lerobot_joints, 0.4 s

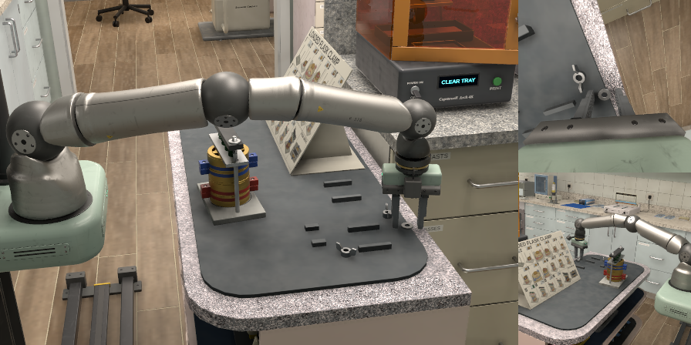R joints 22 74 39 39 -39 75 -72, 752 -124 20, 0 0 -100, 97 -26 0, 39. Torso joints 481. Base. Camera 283 -1300 741, 13 89 -44, 99 -15 -3
{"j1.pos": 21.8, "j2.pos": 73.9, "j3.pos": 38.9, "j4.pos": 39.4, "j5.pos": -38.7, "j6.pos": 74.7, "j7.pos": -72.4, "grip.pos": 35, "t1.pos": 481.2, "forward.pos": 0.0, "left.pos": 0.0, "turn_left.pos": 0.0}

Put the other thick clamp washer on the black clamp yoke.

{"j1.pos": 21.8, "j2.pos": 73.9, "j3.pos": 39.0, "j4.pos": 39.4, "j5.pos": -38.7, "j6.pos": 74.7, "j7.pos": -72.4, "grip.pos": 13, "t1.pos": 481.2, "forward.pos": 0.0, "left.pos": -0.1, "turn_left.pos": 0.0}
